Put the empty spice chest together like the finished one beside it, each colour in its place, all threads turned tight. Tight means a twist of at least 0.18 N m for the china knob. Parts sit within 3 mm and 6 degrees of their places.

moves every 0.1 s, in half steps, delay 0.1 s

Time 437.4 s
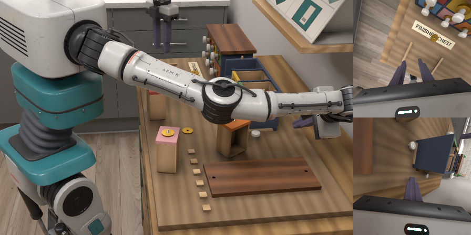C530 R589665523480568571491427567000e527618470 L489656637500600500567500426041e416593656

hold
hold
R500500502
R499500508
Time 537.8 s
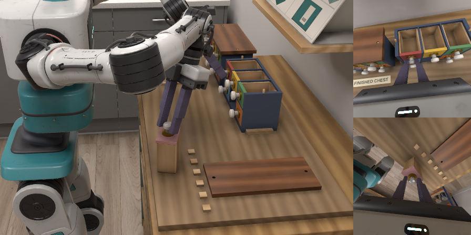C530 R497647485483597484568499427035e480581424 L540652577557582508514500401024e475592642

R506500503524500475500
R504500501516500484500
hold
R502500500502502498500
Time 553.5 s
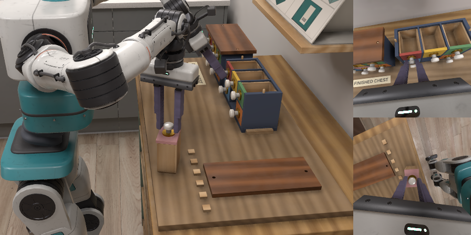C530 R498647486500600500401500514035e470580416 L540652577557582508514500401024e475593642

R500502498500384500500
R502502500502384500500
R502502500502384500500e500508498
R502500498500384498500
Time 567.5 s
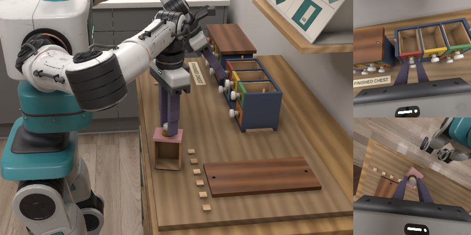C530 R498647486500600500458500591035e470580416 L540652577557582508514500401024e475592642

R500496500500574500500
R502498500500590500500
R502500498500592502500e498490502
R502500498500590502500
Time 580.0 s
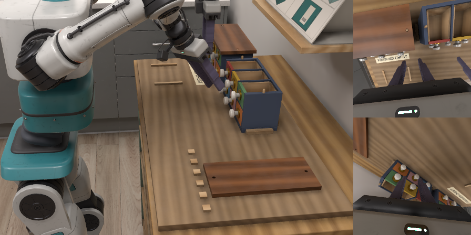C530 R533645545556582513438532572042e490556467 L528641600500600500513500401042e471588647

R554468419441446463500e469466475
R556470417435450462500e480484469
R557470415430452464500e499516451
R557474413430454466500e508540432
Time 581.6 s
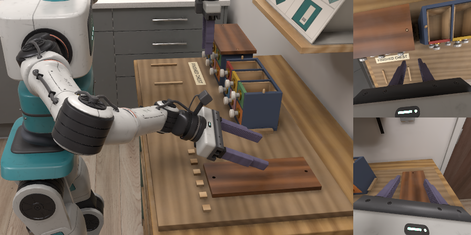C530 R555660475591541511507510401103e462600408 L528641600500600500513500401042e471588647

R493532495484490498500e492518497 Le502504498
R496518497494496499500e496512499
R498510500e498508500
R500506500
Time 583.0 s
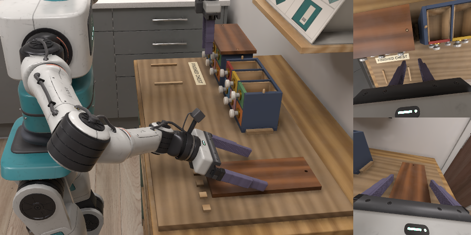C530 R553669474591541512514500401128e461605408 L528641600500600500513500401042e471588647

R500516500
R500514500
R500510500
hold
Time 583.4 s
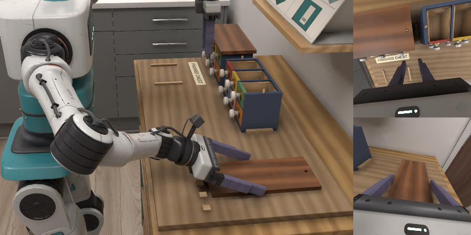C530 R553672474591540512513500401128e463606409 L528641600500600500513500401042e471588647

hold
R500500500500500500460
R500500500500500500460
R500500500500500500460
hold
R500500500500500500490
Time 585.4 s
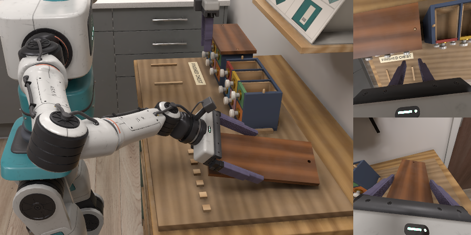C530 R553654475583552521492548412123e451601404 L527641608500600500513500401042e467589651

R495418503578534537500 L497500522500500502500
R495420505577536541500 L497500518
R495422507577538543500 L498500514
R490422511574540547500 L499500510
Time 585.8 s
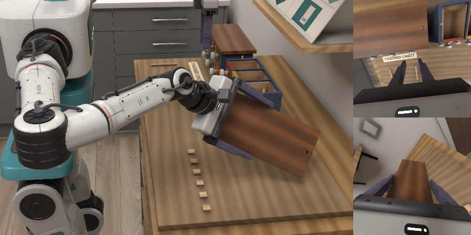C530 R552636476572561533452578459123e448599403 L526641612499600500513500401042e465589653

R481432520572542551500
R473448533571544553500
R461468547567544556500
R447484557565544558500
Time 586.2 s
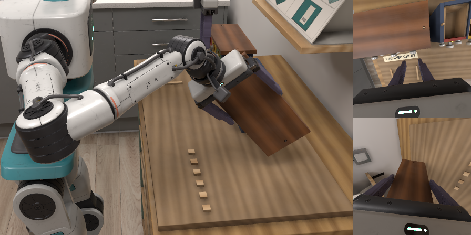C530 R546624482558567546419556520123e451596404 L526641613499600500513500401042e465589653

R440494566562546561500e504490503
R436500570559546565500e507488505
R436498570555546566500e509490505
R436500570551548570500
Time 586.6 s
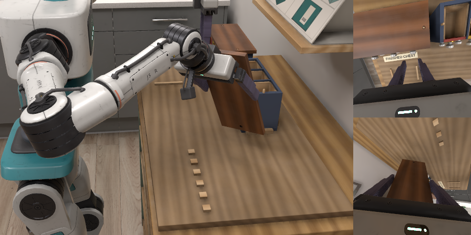C530 R532624497543569559422496562123e453594405 L526641613499600500513500401042e465589653

R436498570548548574500
R438498570546546575500
R444500569544544577500
R454502570539544578500
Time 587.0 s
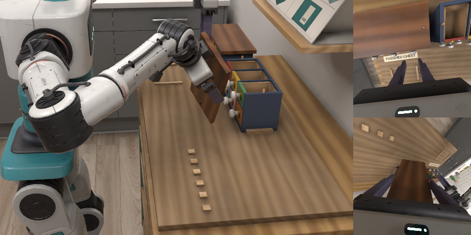C530 R519624513526566570467438571123e457593406 L526641613499600500513500401042e465589653

R476506569535544582500e540482520
R498512570533542583500
R520516572530542585500
R534520572526540587500
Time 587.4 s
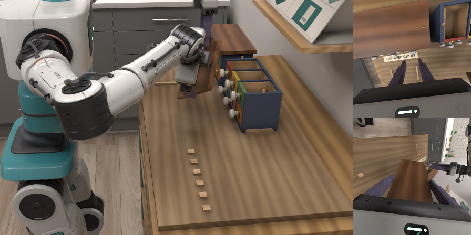C530 R517626529510559580536423553123e468590412 L526641613499600500513500401042e465589653

R540522570522536588500e575496555
R543522569520534590500e572508559
R543520567516532587500e568540558
R542518562512528583500e561560557
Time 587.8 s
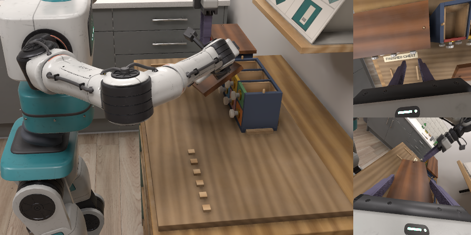C530 R526631544494549587588462527123e485593425 L526641613500600500513500401042e465589653

R537514552509522566500e548562549
R533510539505516547500e531554541
R521504521504510527500e517536525
R511502508502504512500e507520511
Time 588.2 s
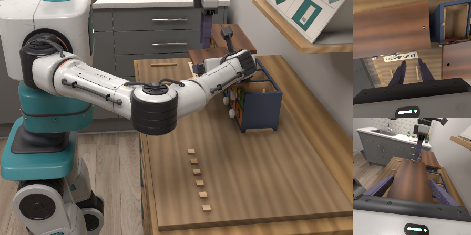C530 R533634553488541590599498514123e493604435 L526641613499600500513500401042e465589653

R506498503
hold
hold
hold
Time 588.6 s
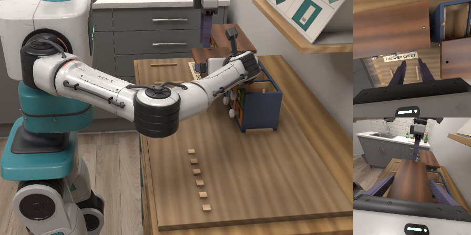C530 R534634554487541590599500514123e493605436 L526641613499600500513500401042e465589653

hold
R510500499502500500500
R524500501e506516513
R540502506e516520529
R555504508e521518539
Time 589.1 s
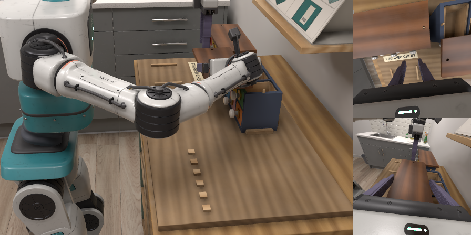C530 R537634554487540591599500514123e495608439 L526641613499600500513500401042e465589653

R565504509e523522550
R570504508e522520556
R568504508e524508560
R560504506
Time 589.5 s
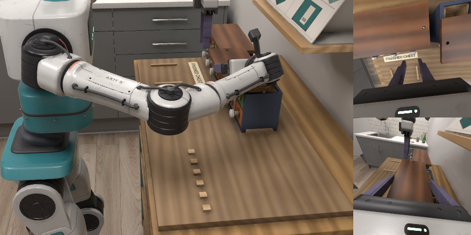C530 R551635556486540591599500515123e501611452 L526641613499600500513500401042e465589653

R546500506
R532502505
R516500502
hold
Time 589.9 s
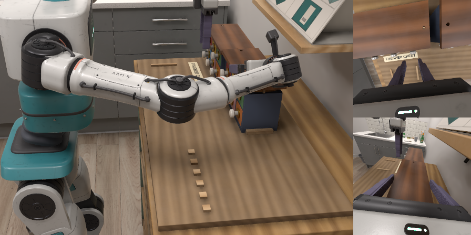C530 R560636557487540591599500514123e503611460 L526641613499600500513500401042e465589653

hold
R500498498
hold
R500500500
R500504500
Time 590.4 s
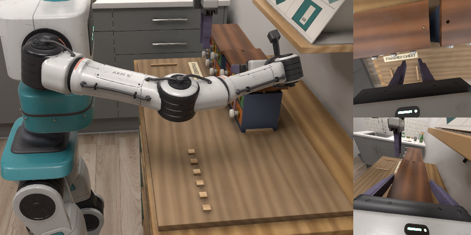C530 R561636557487540591599500514123e503611460 L526641613499600500513500401042e465589653

R500508500
R500508500
R500506500
R500506500
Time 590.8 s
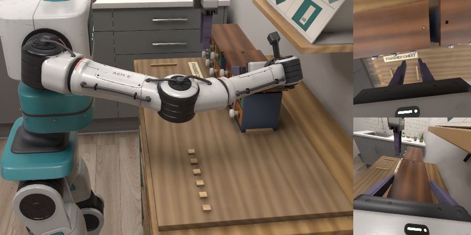C530 R561638557487540591599500514123e503611460 L526641613499600500513500401042e465589653

hold
R500504500
hold
hold
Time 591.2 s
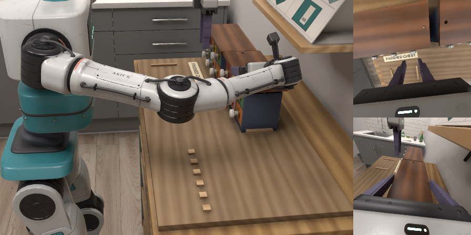C530 R560638557488540591599500514123e503612460 L526641613499600500513500401042e465589653

R500500500
R500502500
R500506500
R500506500
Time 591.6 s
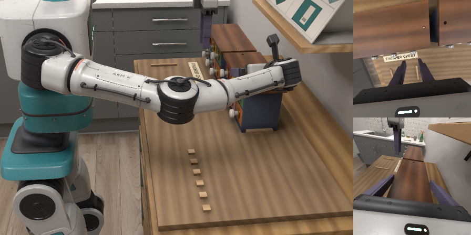C530 R560639557487540591599500514123e503612460 L526641613499600500513500401042e465589653

hold
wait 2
R500500500500500500510
hold
hold
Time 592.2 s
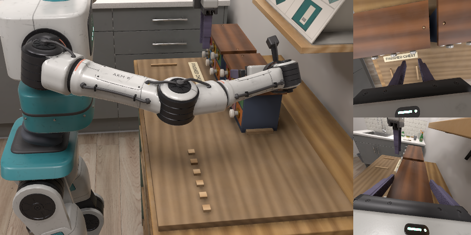C530 R561640557488540591599500514123e503613460 L526641613499600500513500401042e465589653

hold
hold
R500500500
L498500500
R500498500 L492500499
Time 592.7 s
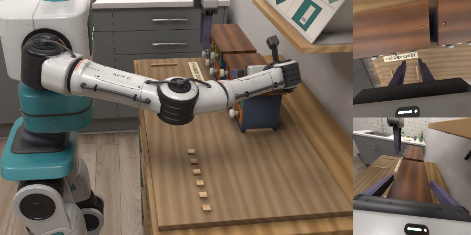C530 R561640557488540591599500514128e503613460 L526641613499600500513500401042e465589653

R500492500 L484500498
R498482500502502500500 L476500497
R492474499504504501500 L468500495
R478466499506506501500 L458498494
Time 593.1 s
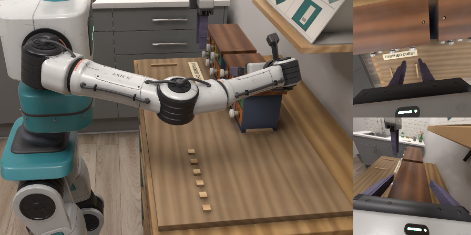C530 R560637557489539591599500512128e502612458 L521641612500600500513500401042e462590656

R453462501507504495500 L452498495500500500504e473498522
R423464501504498488500 L450500495e471496522
R397472501500490484500 L456500494
R379484499499482482500 L464500495
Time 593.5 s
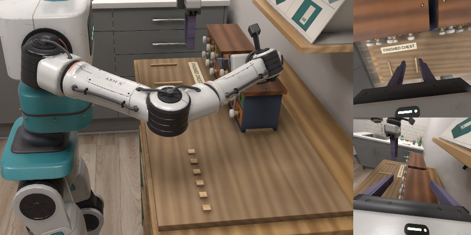C530 R544629557491538592599492513128e497611443 L511641611500600500513500401046e457589660

R376500492496484487500 L474500496
R385520484494494499500 L484500498
R406530477494502511500e460496444 L490500499
R433530476497506518500e464496454
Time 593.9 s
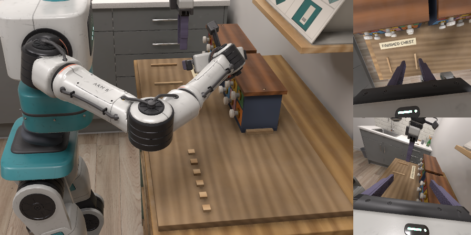C530 R520632554488541590598490517128e488610429 L506641610500600500513500401046e454590662

R458520482499506518500
R479510489500504512500
R493504495499500506500
hold
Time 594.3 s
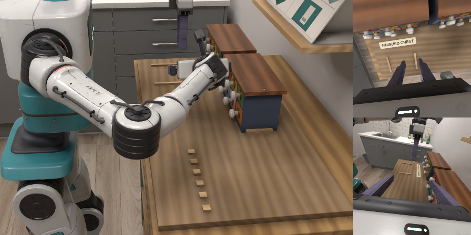C530 R514635551488540591599499514128e484610425 L506641610500600500513500401046e454590662

hold
R500498500500500500500
hold
R500500500
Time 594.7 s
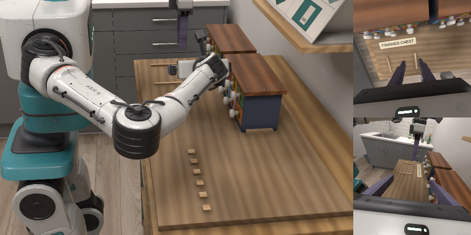C530 R514635551488540591599499514128e484610425 L506641610500600500513500401046e455590662

hold
hold
hold
hold
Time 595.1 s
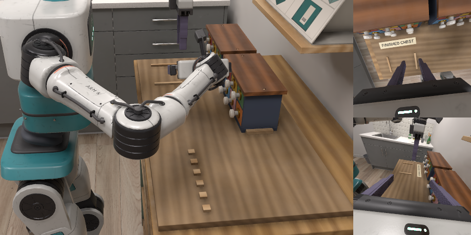C530 R514635551488540591599499514128e484610425 L506641610500600500513500401046e455590662

hold
hold
hold
hold
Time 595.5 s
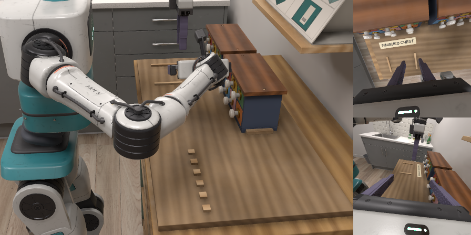C530 R514635551488540591599499514128e484610425 L506641610500600500513500401046e455590662

done
